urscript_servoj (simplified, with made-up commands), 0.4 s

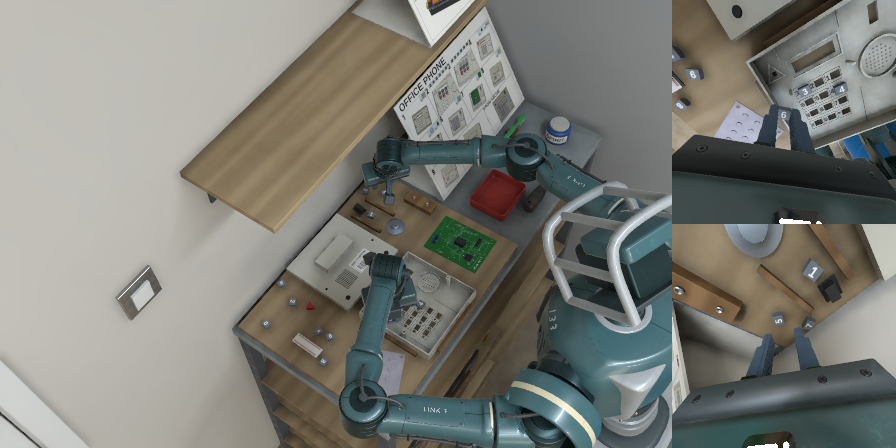R joints 91 14 -101 44 79 -76 71, 682 -197 70, 27 -21 -94, 62 79 0, 29. L joints 92 34 -94 102 -88 87 26, 449 112 81, 0 -1 -100, -67 -75 1, 17. Torso joints 370. Base. Camera -26 770 1639, 38 -42 -82, -81 -59 -8
right: servoj([1.5864, 0.2389, -1.7548, 0.7641, 1.3791, -1.3316, 1.2429])
right: rq_move(188)
left: servoj([1.6086, 0.5875, -1.6380, 1.7749, -1.5422, 1.5112, 0.4567])
left: rq_move(216)
set_torso([0.370])
set_base([0.000, 0.000, 0.0000])

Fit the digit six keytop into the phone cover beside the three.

right: servoj([1.5891, 0.2385, -1.7541, 0.7639, 1.3802, -1.3345, 1.2418])
left: servoj([1.6127, 0.5229, -1.6505, 1.8175, -1.5410, 1.4967, 1.1404])
left: rq_move(229)
set_torso([0.368])
set_base([0.000, 0.000, -0.0001])
